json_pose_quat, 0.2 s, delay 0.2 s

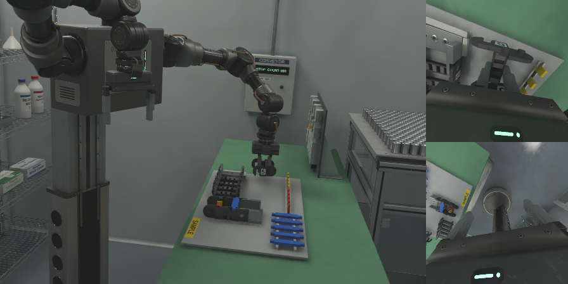R 391 -259 408, 0 0 -100, -33 -94 0, 110. L 357 587 56, 0 0 -100, 83 55 0, 27. Base. Camera 1267 -1162 687, -54 80 -26, 82 57 6
{"right": {"position": [0.391, -0.259, 0.408], "rotation": [0.001, -0.986, 0.169, -0.002], "gripper": 0.110}, "left": {"position": [0.357, 0.587, 0.056], "rotation": [0.001, 0.473, 0.881, 0.001], "gripper": 0.027}, "base": [0.000, 0.000, 0.000]}

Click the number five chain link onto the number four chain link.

{"right": {"position": [0.390, -0.260, 0.408]}, "left": {"position": [0.360, 0.521, 0.107], "rotation": [-0.001, 0.608, 0.794, -0.001], "gripper": 0.000}}
